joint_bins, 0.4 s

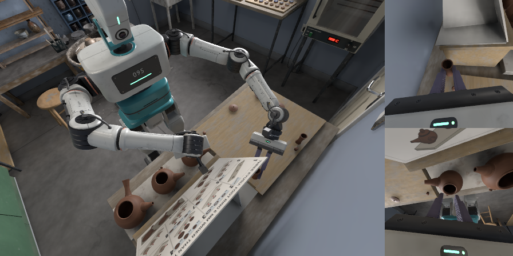R joints 105 4 -115 62 -41 86 66, 444 10 149, -41 13 -90, -31 -95 0, 36. L joints 82 33 -94 49 -48 51 -73, 695 167 103, 34 -64 -69, -92 -37 -11, 21. Torso joints 370. Base. Camera 758 -133 836, -48 27 -84, 60 80 -9

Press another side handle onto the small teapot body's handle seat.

129 128 128 128 128 129 128 72 150 180 120 229 113 98 120 0 127 128 128 128
